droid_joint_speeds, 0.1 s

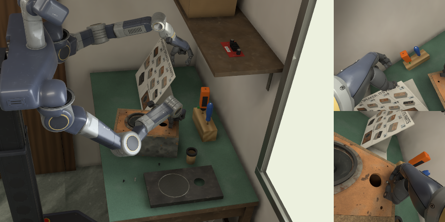R joints -7 53 -48 45 55 -53 -31, 582 120 131, 1 3 -100, 45 89 3, 9, tips 17 30 107, 18 64 108, 6 43 74, -10 40 66, -21 39 59. L joints 45 80 -65 70 59 -74 18, 650 309 353, 0 0 -100, -100 1 0, 52, tips 15 -13 125, 24 -80 125, 6 -80 126, -10 -40 66, -21 -39 59. Torso joints 701. Base. Camera 156 -1340 1415, 20 76 -62, 97 -22 6

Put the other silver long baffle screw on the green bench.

[0.08, -0.15, -0.07, 0.26, -0.48, 0.15, 0.70, 0.91, 0.000, 0.000, 0.000, 0.000, 0.000, 0.000, 0.000, 0.000, 0.000, 0.000, 0.000, 0.000, 0.000, 0.000, 0.000, 0.00, 0.00, 0.00, 0.00, 0.00, 0.00, 0.00, 0.45, 0.000, 0.000, 0.000, 0.000, 0.000, 0.000, 0.000, 0.000, 0.000, 0.000, 0.000, 0.000, 0.000, 0.000, 0.000, 0.000, 0.000, 0.000, 0.00]
